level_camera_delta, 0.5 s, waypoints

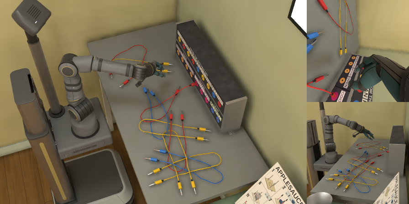R 19 1418 1370, 70 70 14, -14 -5 99, 19, tips 12 17 104, 13 61 105, 5 37 62. Base. Camera 1580, -2 77 64, 100 2 0

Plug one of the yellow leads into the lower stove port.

R499500501500500500501t500500500i500500500m500500500 B502549500
